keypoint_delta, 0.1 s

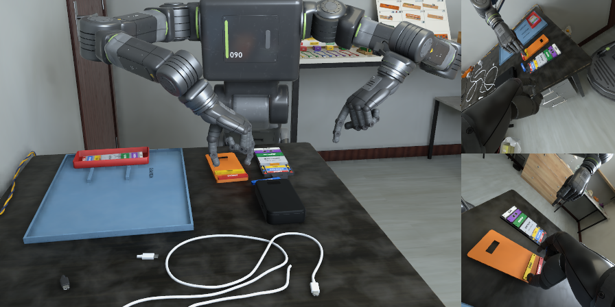R -1 373 966, 0 100 0, 99 0 13, 34, tips 15 13 124, 15 80 125, 6 44 74, -10 40 66, -21 39 60. L 296 339 1022, 11 99 2, 97 -11 23, 0, tips 33 -77 94, 28 -109 121, 6 -41 64, -10 -37 59, -22 -37 55. Base. Camera 1161, 0 35 94, 100 1 0

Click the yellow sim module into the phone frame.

R495512501498501499507500501t500500500i500500500m500500499r500501499l500500500 L500500500t500500500i500500500m500500500r500500501l500500500 B500500500
